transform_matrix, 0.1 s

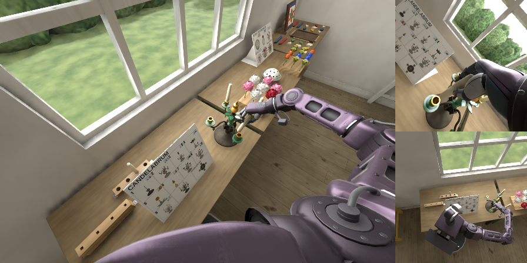R 480 -310 333, 9 12 -99, 54 83 15, 13, tips 12 25 105, 19 51 106, 3 50 105, -8 34 56, -18 33 50. Base. Camera 122 -18 832, 56 -11 -82, -19 -98 0
matrix: -0.838 0.538 0.090 0.480 0.546 0.829 0.123 -0.310 -0.008 0.152 -0.988 0.333; gripper: 0.013; thumb: 0.012 0.025 0.105; index: 0.019 0.051 0.106; middle: 0.003 0.050 0.105; ring: -0.008 0.034 0.056; little: -0.018 0.033 0.050
base: 0.000 0.000 0.000

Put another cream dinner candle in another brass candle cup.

matrix: -0.838 0.543 0.059 0.480 0.546 0.832 0.104 -0.310 0.007 0.119 -0.993 0.329; gripper: 0.000; thumb: 0.012 0.042 0.099; index: 0.018 0.044 0.103; middle: 0.004 0.043 0.102; little: -0.017 0.033 0.050
